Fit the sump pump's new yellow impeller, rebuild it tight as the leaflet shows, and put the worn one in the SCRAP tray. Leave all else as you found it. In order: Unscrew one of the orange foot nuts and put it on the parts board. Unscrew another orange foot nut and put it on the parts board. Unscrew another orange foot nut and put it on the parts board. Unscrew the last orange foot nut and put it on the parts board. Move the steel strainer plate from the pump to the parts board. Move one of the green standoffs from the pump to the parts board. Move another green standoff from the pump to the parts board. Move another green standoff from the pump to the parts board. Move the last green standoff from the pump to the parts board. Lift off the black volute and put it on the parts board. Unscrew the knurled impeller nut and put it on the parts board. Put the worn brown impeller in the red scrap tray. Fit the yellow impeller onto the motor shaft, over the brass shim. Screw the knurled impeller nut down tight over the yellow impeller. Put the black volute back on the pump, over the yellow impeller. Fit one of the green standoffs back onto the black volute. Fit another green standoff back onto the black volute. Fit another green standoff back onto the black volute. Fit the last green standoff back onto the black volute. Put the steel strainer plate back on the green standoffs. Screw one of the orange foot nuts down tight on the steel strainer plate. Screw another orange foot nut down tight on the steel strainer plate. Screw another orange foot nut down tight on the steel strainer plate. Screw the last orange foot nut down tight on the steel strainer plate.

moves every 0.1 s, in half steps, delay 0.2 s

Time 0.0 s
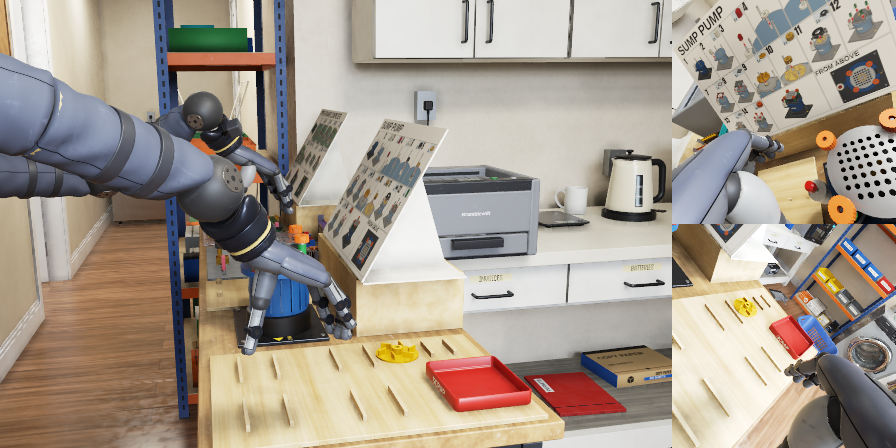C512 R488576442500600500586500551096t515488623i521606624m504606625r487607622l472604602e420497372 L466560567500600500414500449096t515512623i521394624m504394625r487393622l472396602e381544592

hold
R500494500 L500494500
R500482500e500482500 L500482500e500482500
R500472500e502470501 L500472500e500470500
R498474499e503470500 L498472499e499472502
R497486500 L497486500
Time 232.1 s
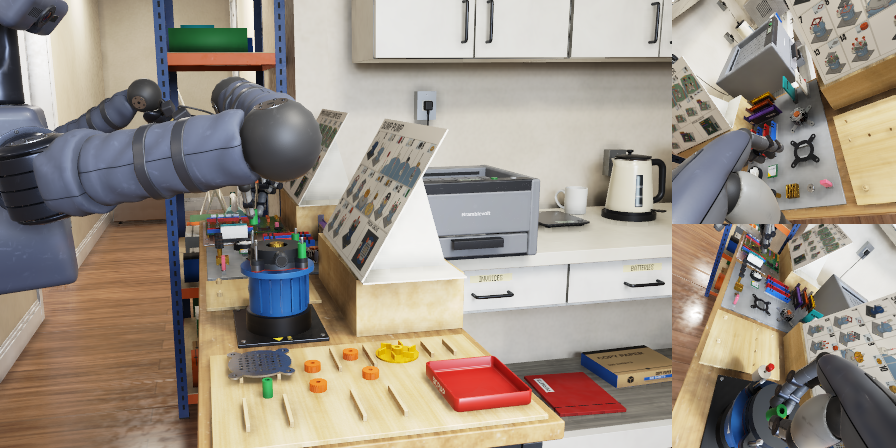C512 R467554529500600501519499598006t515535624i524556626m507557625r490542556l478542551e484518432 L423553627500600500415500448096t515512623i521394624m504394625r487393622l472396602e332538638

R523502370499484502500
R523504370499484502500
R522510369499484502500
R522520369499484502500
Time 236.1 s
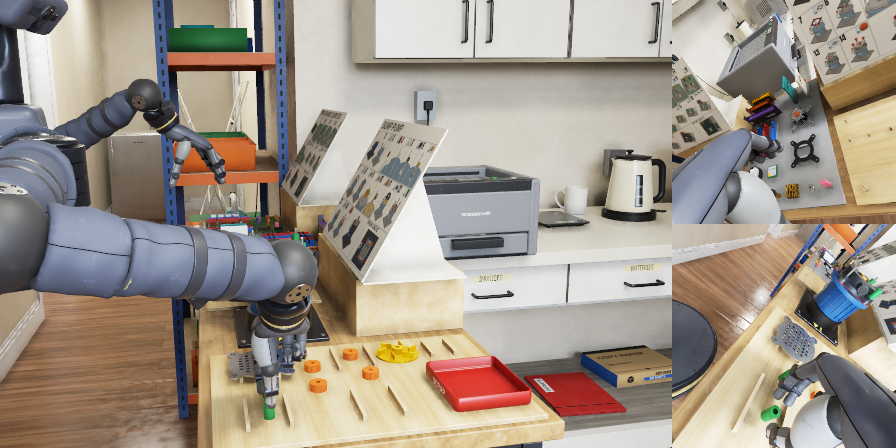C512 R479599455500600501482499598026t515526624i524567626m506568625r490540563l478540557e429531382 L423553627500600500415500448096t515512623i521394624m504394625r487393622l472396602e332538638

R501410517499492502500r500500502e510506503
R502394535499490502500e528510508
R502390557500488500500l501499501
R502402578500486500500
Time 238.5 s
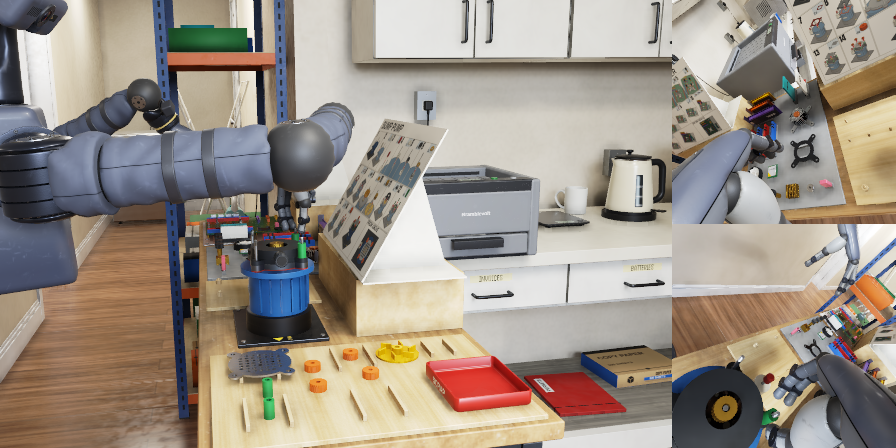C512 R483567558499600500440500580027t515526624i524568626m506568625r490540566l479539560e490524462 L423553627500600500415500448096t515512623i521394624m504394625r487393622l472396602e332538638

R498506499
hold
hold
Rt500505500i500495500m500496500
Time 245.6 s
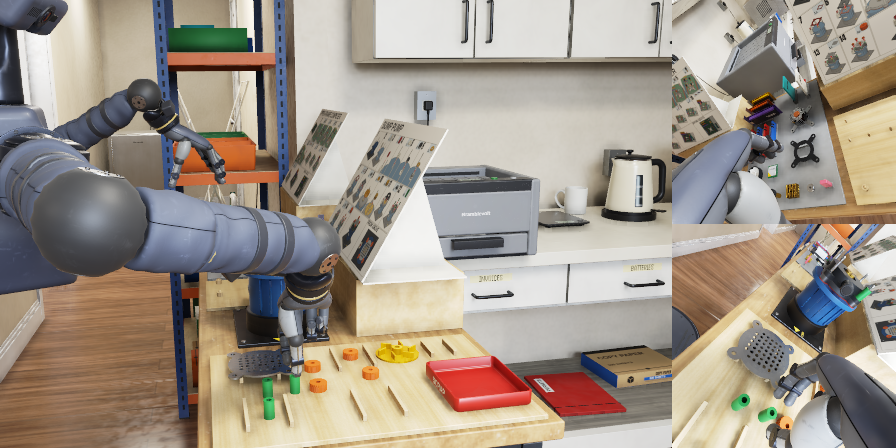C512 R486596474500600500485500599027t515526624i524568625m506568625r490541564l478540557e447529389 L423553627500600500415500448096t515512623i521394624m504394625r487393622l472396602e332538638

R499390541502540501500r500499501l501500501e498500499
R498388561502546501500r500499501e527496515
R499402585499550502500
R500420605499554502500l500499501
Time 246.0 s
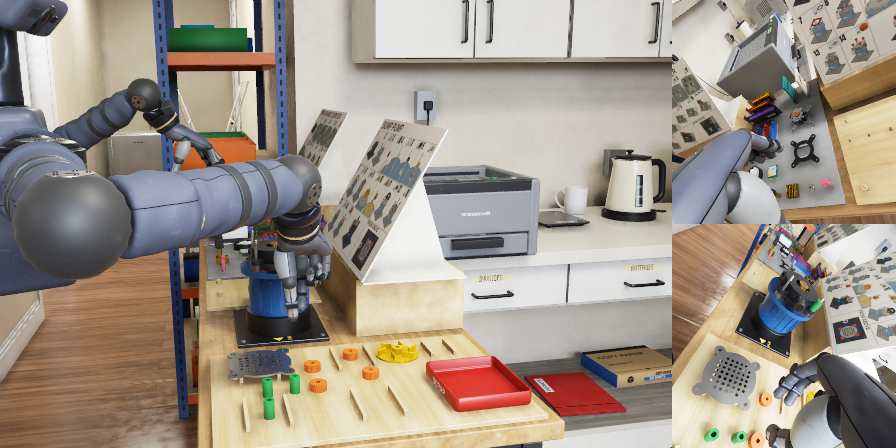C512 R486573483500600500514500599027t515526625i524568625m506568625r490540565l478540558e447529389 L423553627500600500415500448096t515512623i521394624m504394625r487393622l472396602e333538638

R501440619500556500500e607478588
R499456628502556501500e611462613
R497470631502552501500e606460637
R497484631501550498500e592462654
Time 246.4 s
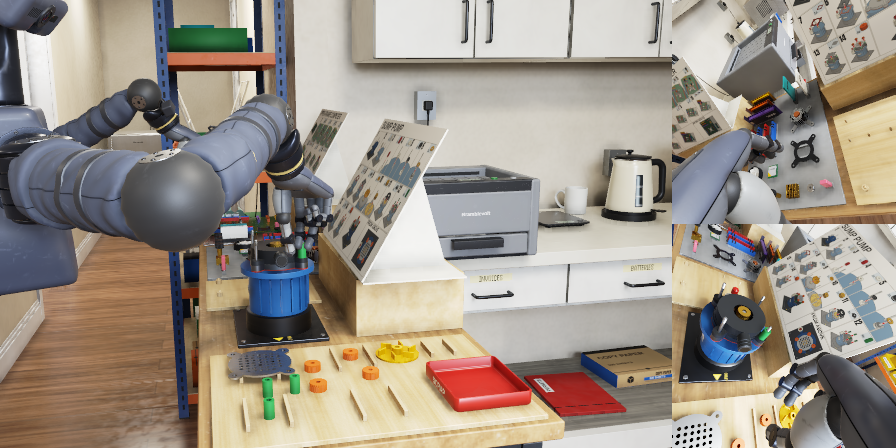C512 R487559508500600499552501585027t515526625i524568625m506568625r490540566l478539559e470524408 L423553627500600500415500448096t515512623i521394624m504394625r487393622l472396602e333538638

R499500622501542498500
R499510604500534500500
R498520564500522500500
R499526526501512498500
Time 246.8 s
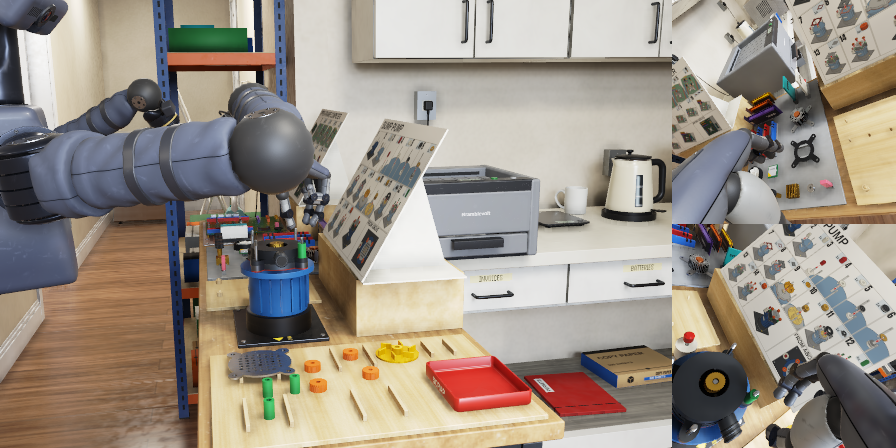C512 R487558534500600499577500564027t515526625i524568625m506568625r490540566l478539559e486518439 L423553627500600500415500448096t515512623i521394624m504394625r487393622l472396602e333538638

R500536503
R500542497
R501542498
R500534500
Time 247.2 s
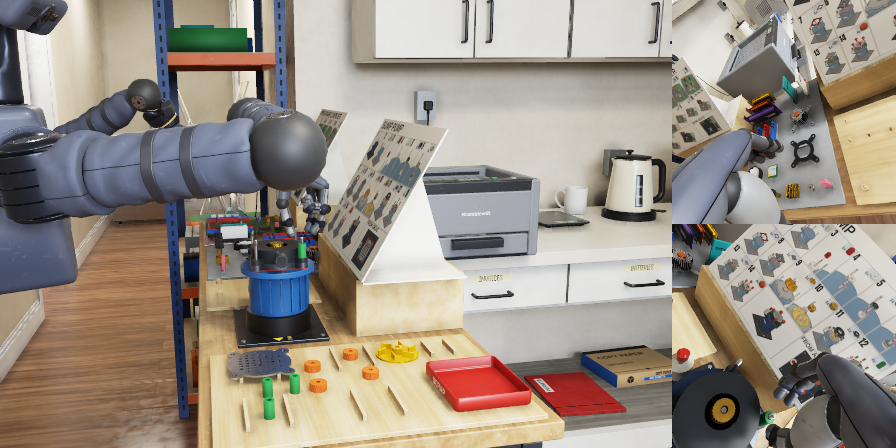C512 R487565537501600500580500560027t515526625i524568625m506568625r490540566l478539559e488521444 L423553627500600500415500448096t515512623i521394624m504394625r487393622l472396602e332538638

R498518499
R498504499
hold
R500500500
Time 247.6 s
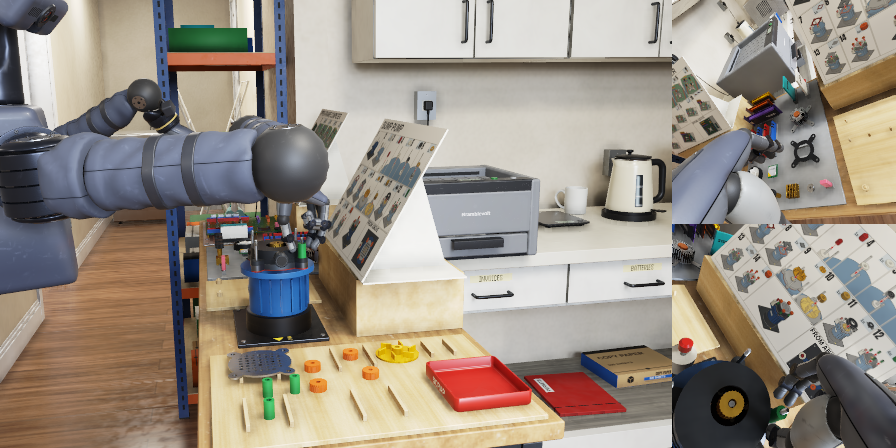C512 R487569537501600500580499560027t515526625i524568625m506568625r490540566l478539559e488523444 L423553627500600500415500448096t515512623i521394624m504394625r487393622l472396602e332538638

Rt500505500i500497500m500496500
Rt500506500i500496500m500495500
Rt500506500i500496500m500495500
Rt500506500i500496500m500495500
Rt500505500i500496500m500495500
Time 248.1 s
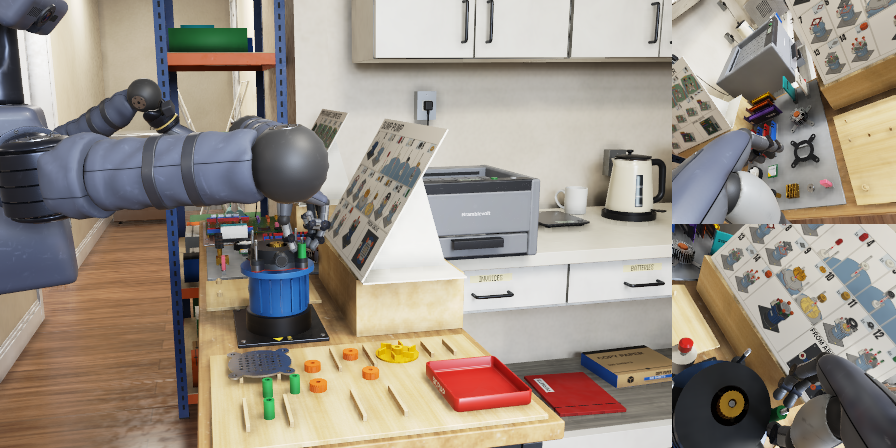C512 R487570538501600500580500560019t515531625i524565625m506564625r490540566l478539559e488523444 L423553627500600500415500448096t515512623i521394624m504394625r487393622l472396602e332538638

Rt500506500i500496500m500495500
Rt500501499i500496500m500495500
R500496500i500496500m500499499
R500476500t500500499i500495500m500500499e498482499
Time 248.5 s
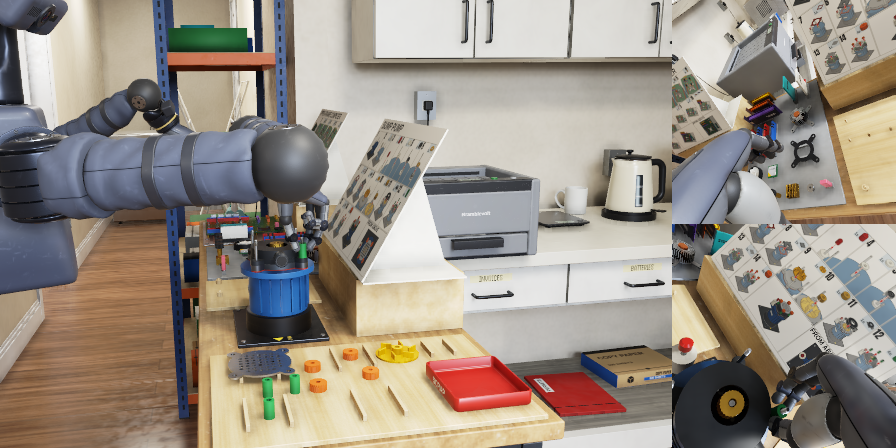C512 R487569537501600500580500560009t515535625i524560625m506559626r490540566l478539559e488523444 L423553627500600500415500448096t515512623i521394624m504394625r487393622l472396602e332538638

R500452500i500495500e497472500
R500446500499500502500t500502500i499500500m500499500e497470500
R500452500t501507498i499499499m500497499r500500499l501500499
R502464491500498500500t501510497i499497498m500496498r500500497l501500497
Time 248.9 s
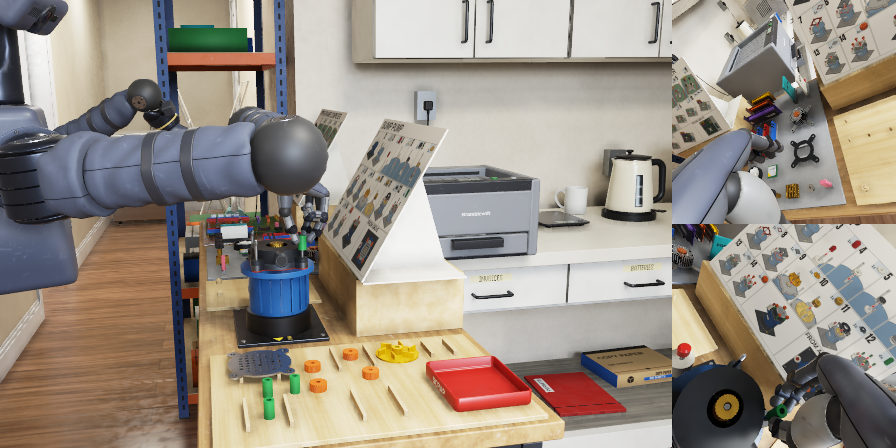C512 R487563537500600500580500560009t515534625i524556626m506559625r490540566l478539559e488518444 L423553627500600500415500448096t515512623i521394624m504394625r487393622l472396602e333538638

R502474476500494500500t501507498m500497499
R504480443502486501500m500496499r500500497l501500497
R508486410502476501500r500500497
R512492384500468500500l500500498
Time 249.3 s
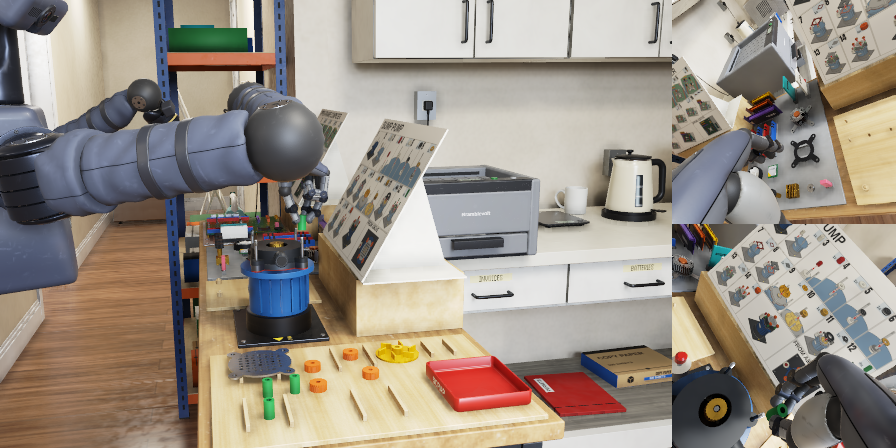C512 R487555534500600500578500563007t515536624i524557625m506558625r490540563l479539557e485517436 L423553627500600500415500448096t515512623i521394624m504394625r487393622l472396602e332538638

R512498374500464500500t501507498r500500497l500500498
R511506373500460500500
R511514376500458500500t501508498i499496499r500501498l500501498
R513524377499458502500t501509497m499496498r500501498
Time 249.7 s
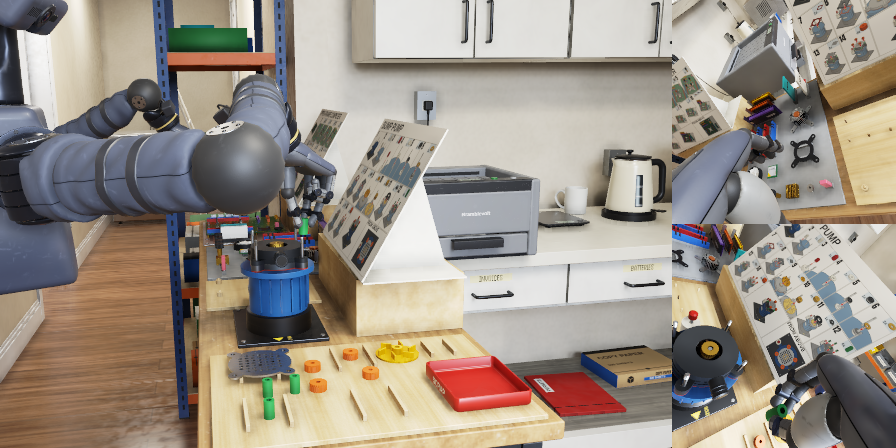C512 R489554508500600500560500580006t515535624i524556625m507557625r490540560l479539554e469524406 L423553627500600500415500448096t515512623i521394624m504394625r487393622l472396602e332538638

R511536378499456502500t501510497i499495499m499495498
R510554386500456500500i499495498r500501498l500501499
R511570394500456500500t500509497e427516459 Le500502500
R510588411500456500500r500501499l500501499e451512477
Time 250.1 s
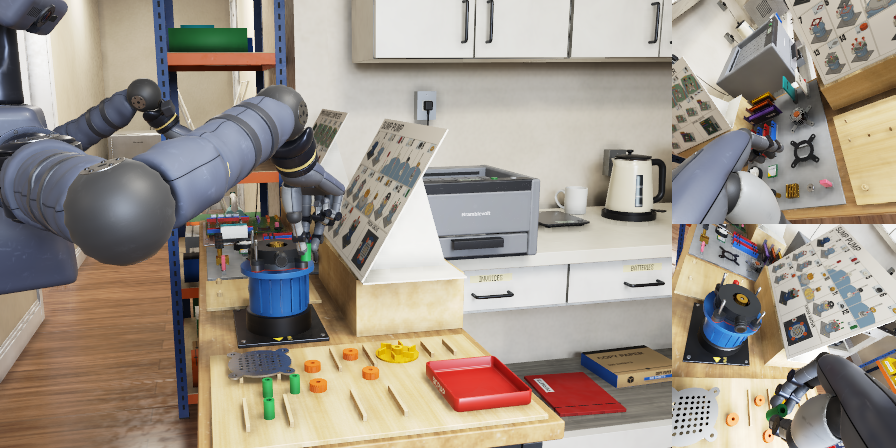C512 R491563478500600501527500596006t515536624i524556625m506557625r490541557l478541552e446529388 L423553627500600500415500448096t515512623i521394624m504394625r487393622l472396602e332538638

R509602431500458500500e472508490
R506612450498462499500r499502499
R504610467498466499500
R501588483498474499500
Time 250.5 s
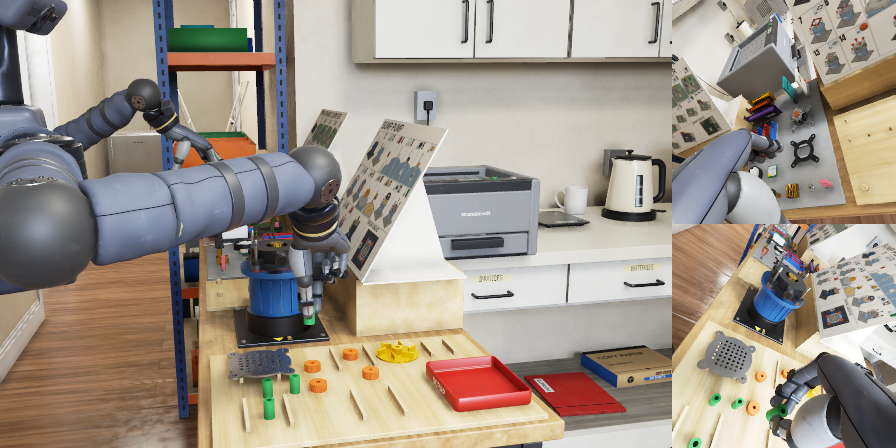C512 R493581463499600501500499600006t515536624i524556625m506557625r490542556l478542551e439531385 L423553627500600500415500448096t515512623i521394624m504394625r487393622l472396602e333538638

R500560494500484500500
R498540499500490500500
R500530500t501506498i499497499m500497498
R500528500r500500501
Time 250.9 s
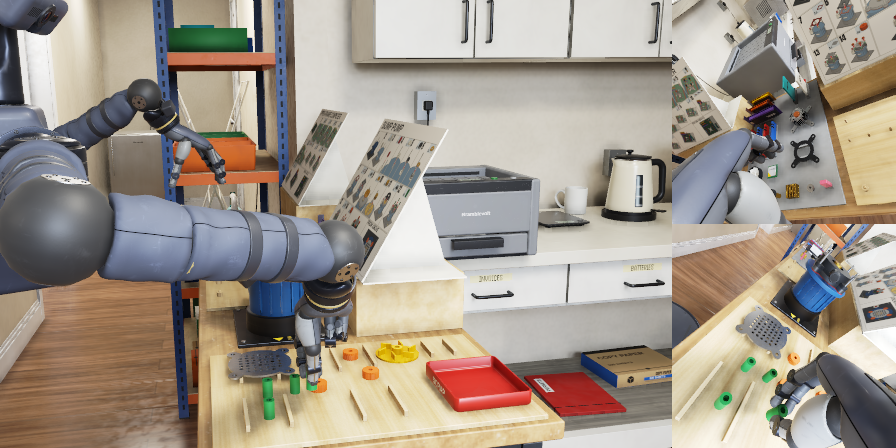C512 R493599460499600501483499599006t515536624i524556625m506557625r490543556l478542551e444530387 L423553627500600500415500448096t515512623i521394624m504394625r487393622l472396602e333538638

R500526500l501500501
R500516500
hold
hold
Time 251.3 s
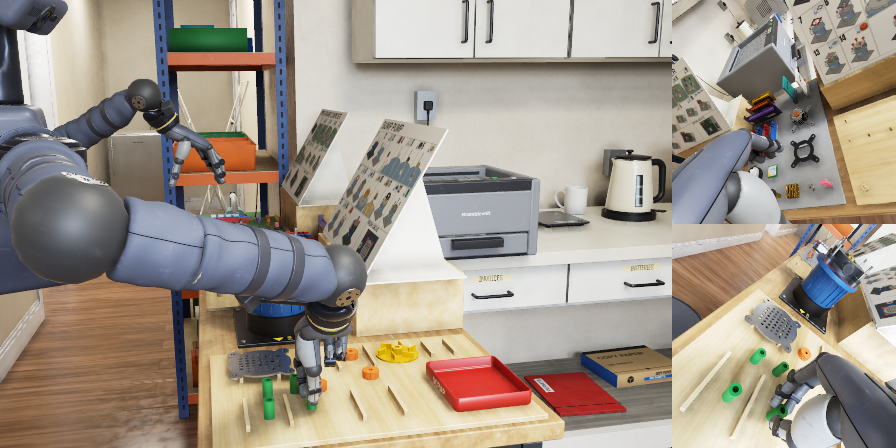C512 R493605460499600500482499598006t515535624i524556625m506557625r490543557l478542552e445530388 L423553627500600500415500448096t515512623i521394624m504394625r487393622l472396602e333538638

Rt500499500i500502500m500502500l501500500
Rt500499500m501502500
Rt500501500i499502500m501502500
Rt500501500i499502500m501502500
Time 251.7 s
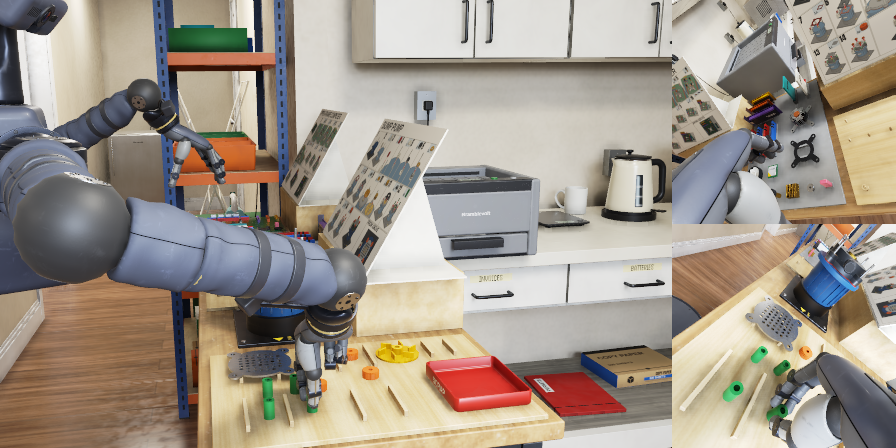C512 R493605460499600501482499598008t515534624i524557625m506558625r490543557l479542552e445530388 L423553627500600500415500448096t515512623i521394624m504394625r487393622l472396602e333538638

Ri499502500m500502500
Ri500502500m500502500
Ri501502500m499502500
Ri501502500m500502500
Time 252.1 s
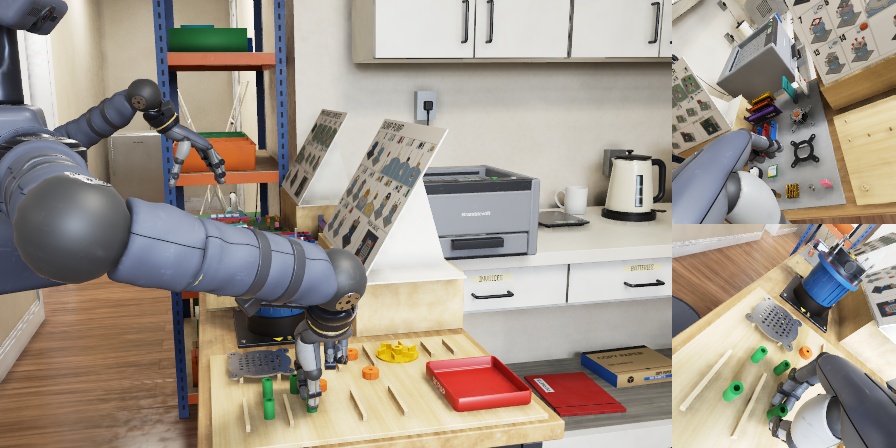C512 R493605460499600500482499598011t515535624i523560625m507561625r490543557l479542552e445530388 L423553627500600500415500448096t515512623i521394624m504394625r487393622l472396602e333538638

Ri500502500m499502500
Ri499502500m499503500
Ri499502500m499503500
Ri499503500m499503500
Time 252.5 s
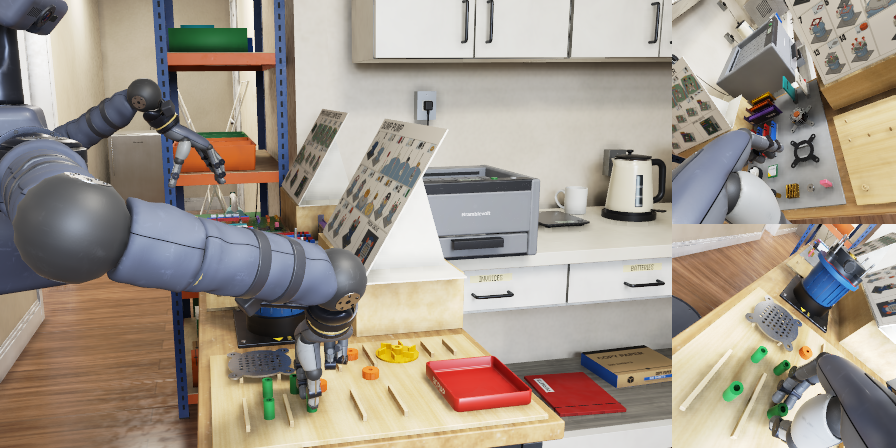C512 R493605460499600501482499598013t515535624i523563625m506564625r490543557l479542552e445530388 L423553627500600500415500448096t515512623i521394624m504394625r487393622l472396602e333538638

R500498500t500492500i501503500m501502500r500497508l501498507
R500484500t500489500i501505500m501504500
R500470500
R500472500r500500502l500500502
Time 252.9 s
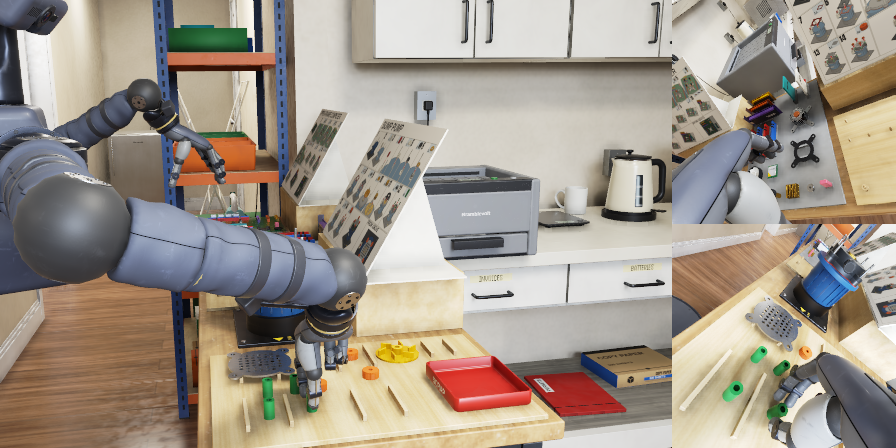C512 R493603460499600501482499598024t515529624i523567625m506567625r490540563l479540557e445530388 L423553627500600500415500448096t515512623i521394624m504394625r487393622l472396602e333538638

R500482500r500500502
R500486500r500500501
R500484500
Rl500499500
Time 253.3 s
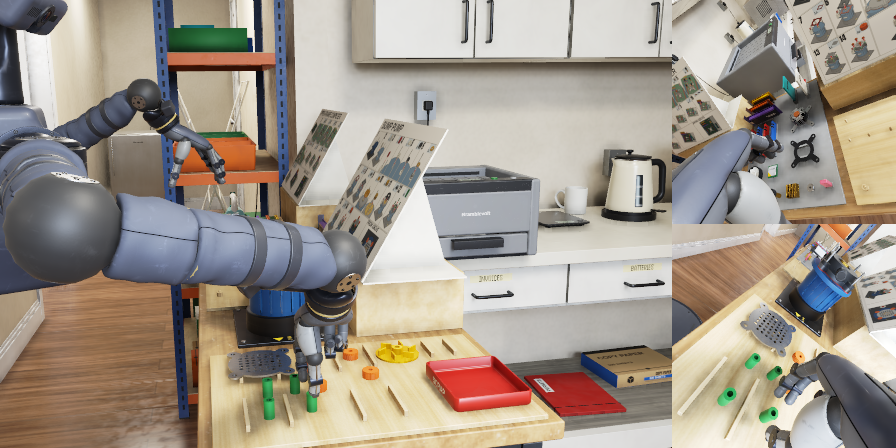C512 R493598460499600501482499598030t515524624i524569625m506570625r490540566l479540559e443530387 L423553627500600500415500448096t515512623i521394624m504394625r487393622l472396602e333538638

hold
R500500500
hold
Rt500490500i497508500m498508500r500495503
Rt500475500i497523500m498519501r500500509
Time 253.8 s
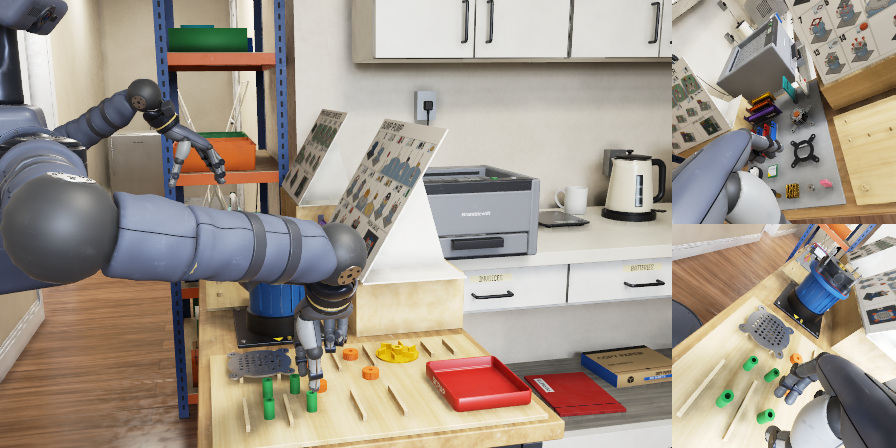C512 R493597460499600501482499598030t515524624i524569625m506570625r490540566l479539559e443530387 L423553627500600500415500448096t515512623i521394624m504394625r487393622l472396602e333538638

Rt501470500m499523503r499503513
Rt501476499i500517499m500524501r499505513
Rt500485497i500511499m500523498r499506513
Rt500493498i500508499m500516497r499508513
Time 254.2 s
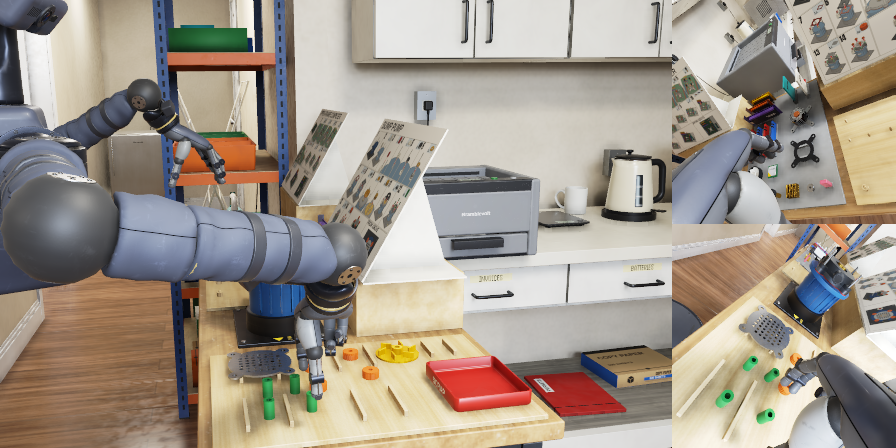C512 R493597460499600501482499598086t515493624i521593625m504595627r489541580l479539559e443530387 L423553627500600500415500448096t515512623i521394624m504394625r487393622l472396602e333538638

Ri500506500r500510512
Ri500505500r499512511
Ri501506499m500501500r500513510
Ri501508497r500515509
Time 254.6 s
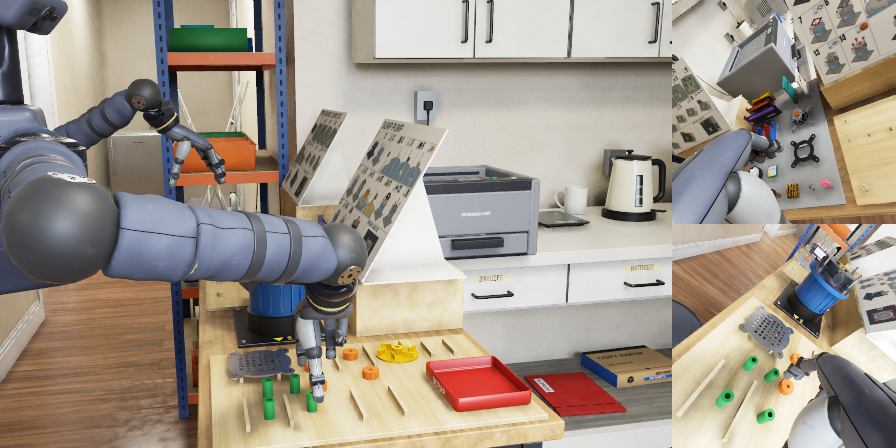C512 R493597460499600501482499598096t515487622i521604624m504611624r488555598l479539559e443530387 L423553627500600500415500448096t515512623i521394624m504394625r487393622l472396602e333538638

Rr500516508
Rr500515506
Rr500511505
R500496500r500508505
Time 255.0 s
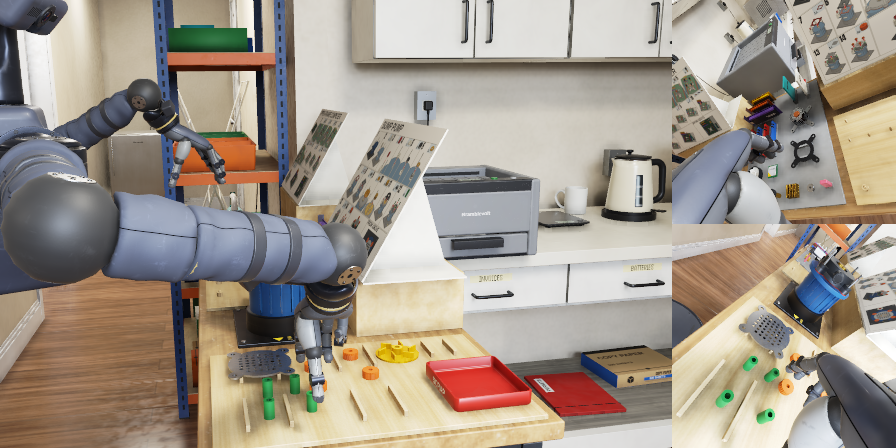C512 R493597460499600501482499598096t515487622i522611622m504611624r488573608l479539559e443530387 L423553627500600500415500448096t515512623i521394624m504394625r487393622l472396602e333538638

R499484502500508500500r500506504
R497464503500516500500r500506504
R497432510500526500500r500506504
R493404523500536500500r500506503e471506488
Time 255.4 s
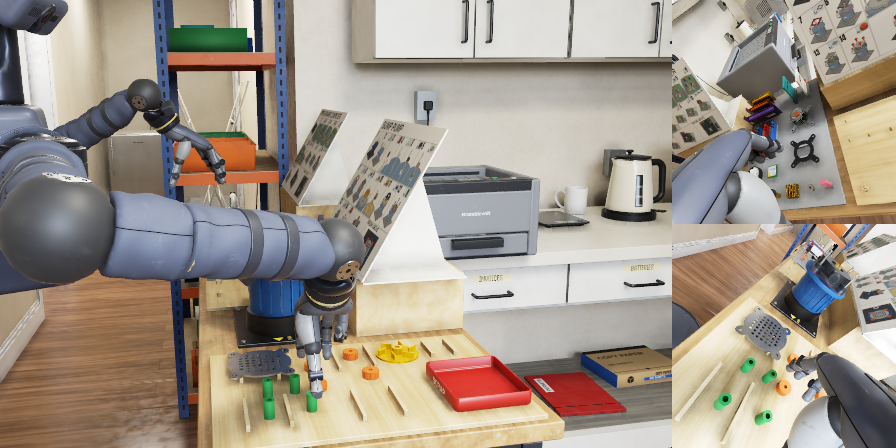C512 R493593460499600500488499599096t515487622i522611622m504611624r488582614l479539559e441530386 L423553627500600500415500448096t515512623i521394624m504394625r487393622l472396602e333538638

R488392545498544499500r500506503e485506493
R486394566500550500500r500507503e509504505
R480412585500552500500r499507502
R477430598500554500500r499507502
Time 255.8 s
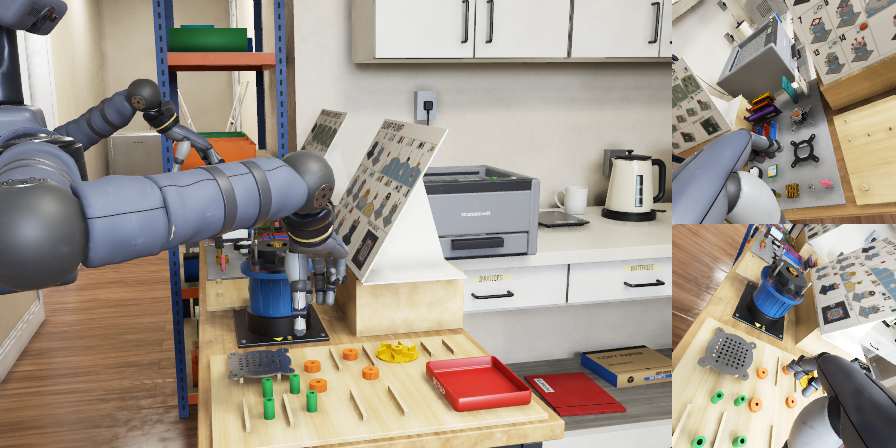C512 R491571470500600500520500598096t515486622i522611622m504611624r488591618l479539559e439531385 L423553627500600500415500448096t515512623i521394624m504394625r487393622l472396602e333538638

R475450607502554501500r500507501
R472464613502554501500r500507501
R471476617502554501500r500507501
R471484624502556501500r500507500
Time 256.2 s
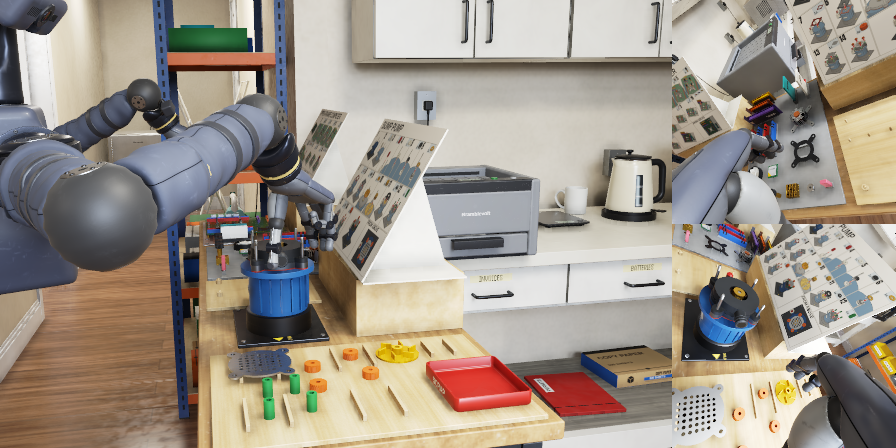C512 R486559492500600500557500582096t515486622i522611622m504611624r488601620l479539559e457527395 L423553627500600500415500448096t515512623i521394624m504394625r487393622l472396602e332538638

R469492629500556500500r500507500e625458674
R468496630500554500500r500505500e601456696
R468500630500552500500e571460704
R468506628500548500500e538466703
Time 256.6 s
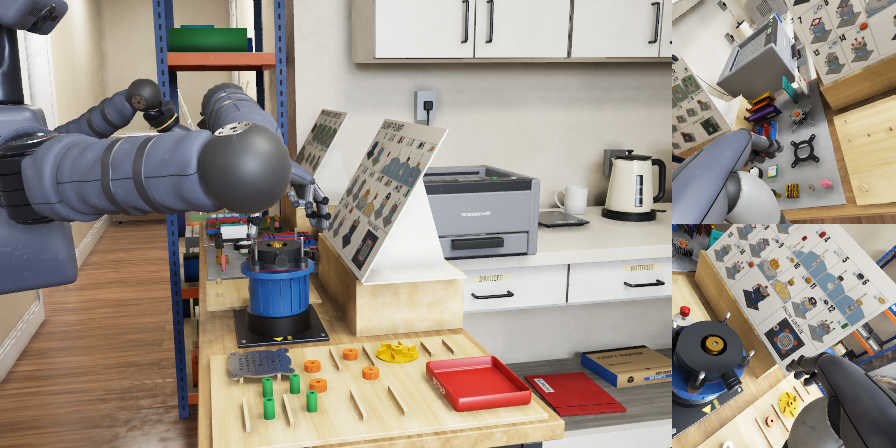C512 R479557524500600500588500548096t515486622i522611622m504611624r488611621l479539559e484519431 L423553627500600500415500448096t515512623i521394624m504394625r487393622l472396602e333538638

R471512612501540498500e511464667
R475516591501530498500e491458628
R483518557500520500500e487462578
R493518523502510501500e490480533
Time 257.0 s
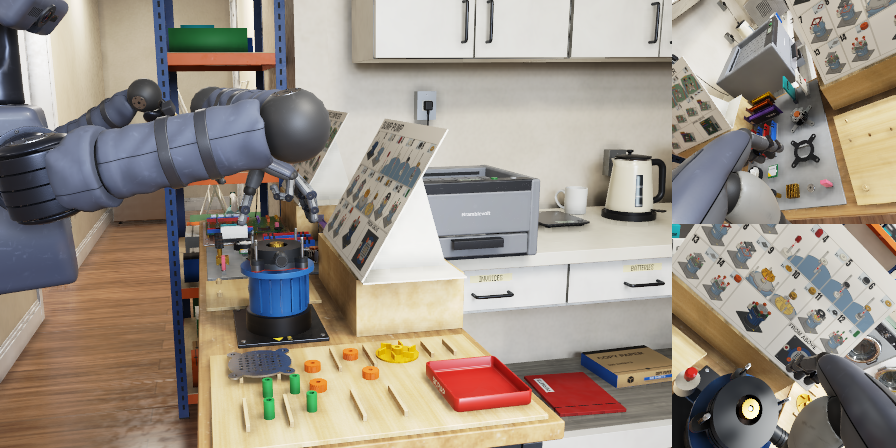C512 R474559545500600499597500523096t515486622i522611622m504611624r487611621l479539559e488511468 L423553627500600500415500448096t515512623i521394624m504394625r487393622l472396602e333538638

R499528504e499500507
R500542497
R498534499
R500514500
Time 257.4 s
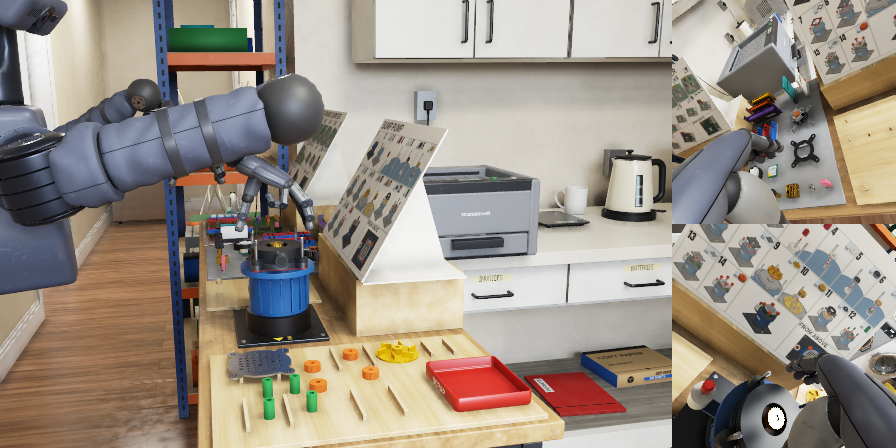C512 R473566548500600500598500519096t515486622i522611622m504611624r487611621l479539559e487510473 L423553627500600500415500448096t515512623i521394624m504394625r487393622l472396602e333538638

hold
hold
R501512498i500499501
R501524498
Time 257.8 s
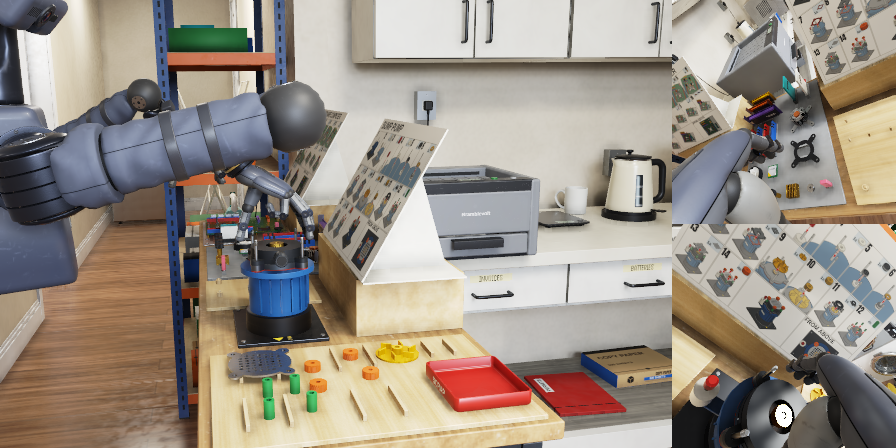C512 R473567548500600500598500519096t515486622i522611622m504611624r487611621l479539559e487511473 L423553627500600500415500448096t515512623i521394624m504394625r487393622l472396602e332538638

R500528500i499500500
R500524500i500501500
R498514499
hold
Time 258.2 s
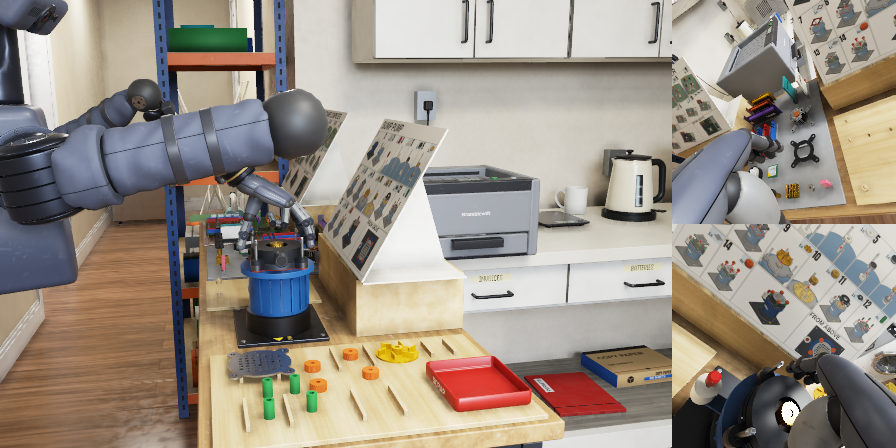C512 R473573548500600500598500519096t515486622i521612622m504611624r487611621l479539559e488514473 L423553627500600500415500448096t515512623i521394624m504394625r487393622l472396602e332538638

R500500500
hold
Rt500512502i499493503m500491501r500494501
Rt498521503i500496502m500487502r499489503
Rt499523502m500487502r500489503
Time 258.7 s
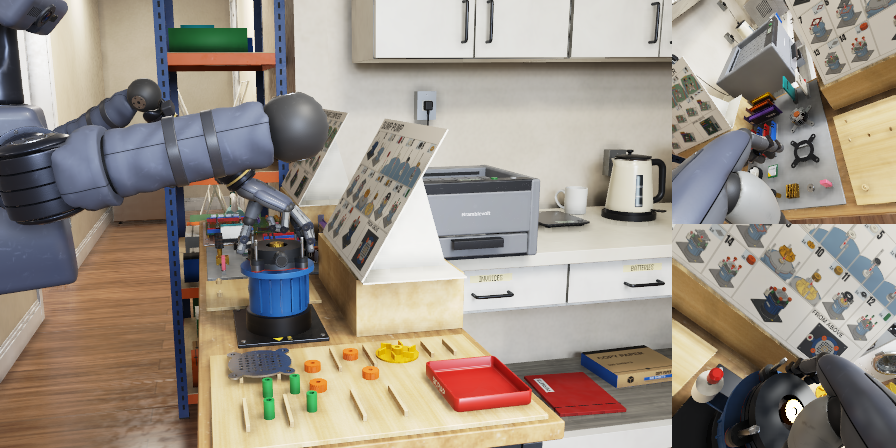C512 R473573548500600500598500519096t515489623i521608623m504609625r488609621l479539559e488514473 L423553627500600500415500448096t515512623i521394624m504394625r487393622l472396602e333538638

Rt500522500m499487501r500491501
Rt500530498i500498500
Rt498533497i500497501r500493501
Rt496534496i500495501
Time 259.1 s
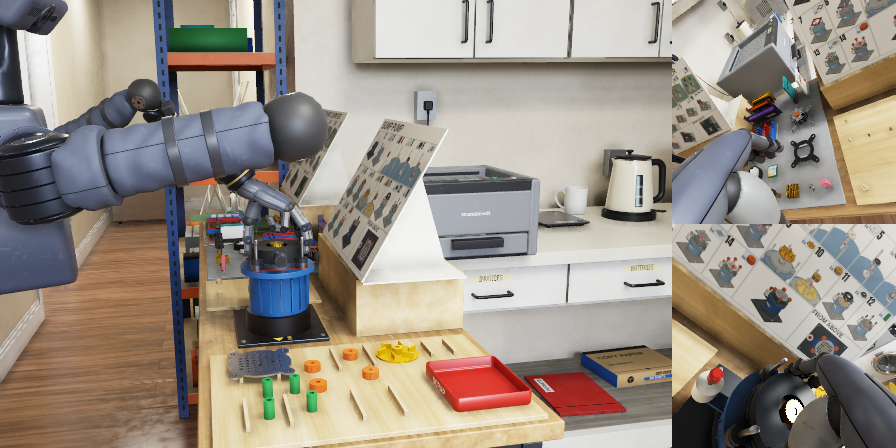C512 R473573548500600500598500519089t516501625i522605624m503605626r487601622l479539559e488514473 L423553627500600500415500448096t515512623i521394624m504394625r487393622l472396602e333538638

Rt495534496i500492502
Rm500485501r501491501
Ri500494502
hold
hold
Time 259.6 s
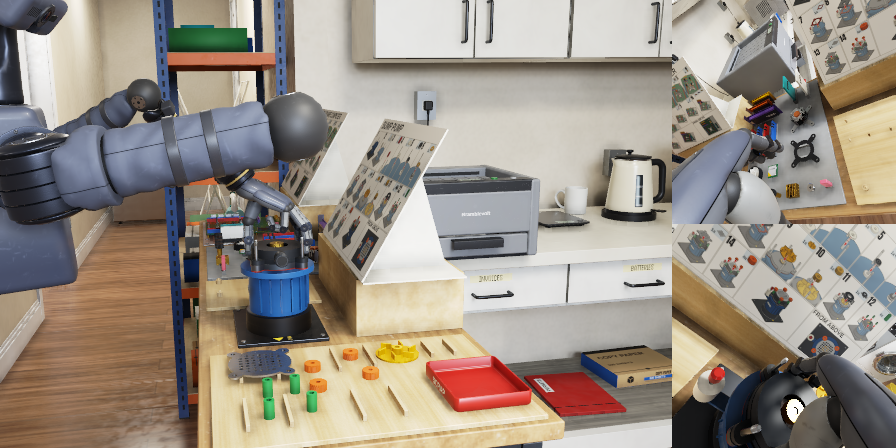C512 R473573548500600500598500519087t513503625i522604624m503606625r486603622l479539559e488514473 L423553627500600500415500448096t515512623i521394624m504394625r487393622l472396602e332538638

R503498500
R503494500498502499500
R503484500
R504472498
R503468497
R503470497
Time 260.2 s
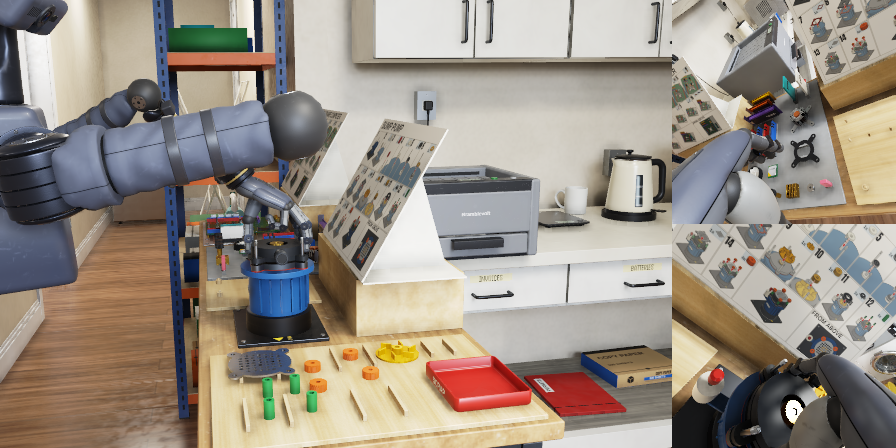C512 R473571548500600500598500519087t513503625i522604625m503606625r486603622l479539559e488513474 L423553627500600500415500448096t515512623i521394624m504394625r487393622l472396602e333538638

R504482498
hold
hold
R504472498
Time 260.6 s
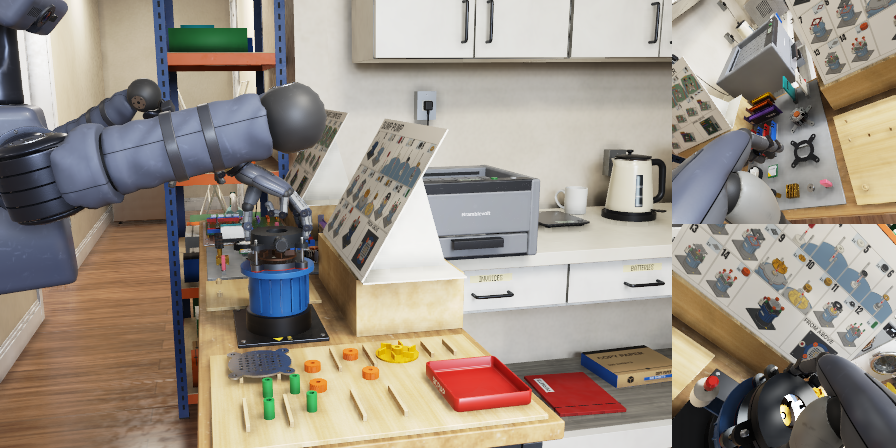C512 R473567548500600500598500519087t513503625i522604625m503606625r486603622l479539559e487511473 L423553627500600500415500448096t515512623i521394624m504394625r487393622l472396602e333538638

R504448498e494468492
R503452497501500498500e495468488
R505468491
R516478469500500500500
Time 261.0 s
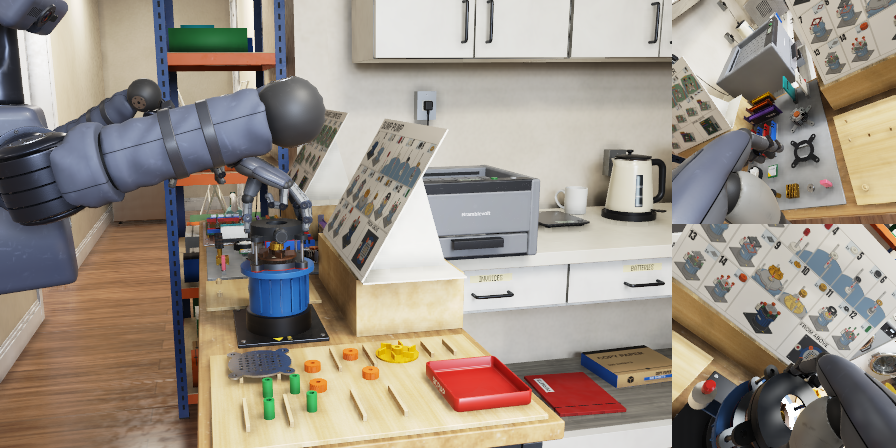C512 R473560548500600500598500518087t512503624i522604625m503606625r486603622l479539559e486507472 L423553627500600500415500448096t515512623i521394624m504394625r487393622l472396602e333538638

R531480442
R544484411
R555488389
R558494382502502501500e482522351
